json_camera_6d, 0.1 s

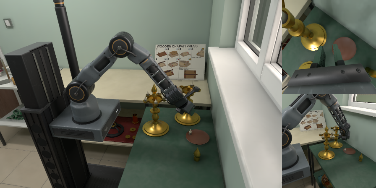R 266 92 1091, 57 47 67, 58 35 -73, 26. Base. Camera 757, -6 -88 -47
{"arm": {"position": [0.266, 0.092, 1.091], "rotation": [0.585, -0.808, 0.071, 0.579, 0.354, -0.735], "gripper": 0.026}, "base": [0.000, 0.000, 0.000]}

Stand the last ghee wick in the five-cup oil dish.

{"arm": {"position": [0.275, 0.132, 1.097], "rotation": [0.592, -0.804, 0.061, 0.564, 0.358, -0.744], "gripper": 0.026}, "base": [0.000, 0.000, 0.000]}
